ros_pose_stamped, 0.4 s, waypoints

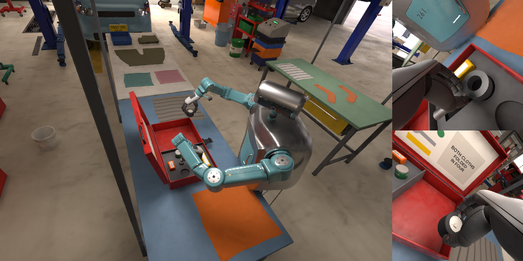R 500 -290 217, 0 0 -100, 97 26 0, 46, tips 16 12 125, 21 73 125, 4 73 125. L 447 20 91, 3 -5 -100, 92 39 0, 16, tips 15 -29 124, 22 -59 126, 4 -60 125. Base. Camera 516 757 1030, -5 -73 -68, -100 -1 9
right_pose: {position: {x: 0.5004, y: -0.2902, z: 0.2168}, orientation: {x: -0.609, y: -0.793, z: 0.002, w: 0.001}}
right_gripper: {position: 0.0463}
right_thumb: {thumb_x: 0.0157, thumb_y: 0.0117, thumb_z: 0.1246}
right_index: {index_x: 0.0214, index_y: 0.0732, index_z: 0.1253}
right_middle: {middle_x: 0.0036, middle_y: 0.0728, middle_z: 0.1251}
left_pose: {position: {x: 0.4471, y: 0.0202, z: 0.0907}, orientation: {x: 0.551, y: 0.834, z: -0.015, w: 0.026}}
left_gripper: {position: 0.0161}
left_thumb: {thumb_x: 0.0152, thumb_y: -0.0288, thumb_z: 0.1241}
left_index: {index_x: 0.0219, index_y: -0.0594, index_z: 0.1255}
left_middle: {middle_x: 0.0038, middle_y: -0.0605, middle_z: 0.1251}
base: {forward: 0.0000, left: 0.0000, turn_left: 0.000}

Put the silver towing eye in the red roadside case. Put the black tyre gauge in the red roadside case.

right_pose: {position: {x: 0.5000, y: -0.2898, z: 0.2176}, orientation: {x: -0.609, y: -0.793, z: 0.002, w: 0.001}}
right_gripper: {position: 0.0314}
right_thumb: {thumb_x: 0.0175, thumb_y: 0.0421, thumb_z: 0.1185}
right_index: {index_x: 0.0204, index_y: 0.0531, index_z: 0.1202}
right_middle: {middle_x: 0.0041, middle_y: 0.0620, middle_z: 0.1221}
left_pose: {position: {x: 0.4445, y: 0.0223, z: 0.0852}, orientation: {x: 0.545, y: 0.836, z: -0.029, w: 0.053}}
left_gripper: {position: 0.0013}
left_thumb: {thumb_x: 0.0186, thumb_y: -0.0567, thumb_z: 0.1136}
left_index: {index_x: 0.0200, index_y: -0.0404, index_z: 0.1175}
left_middle: {middle_x: 0.0048, middle_y: -0.0495, middle_z: 0.1201}
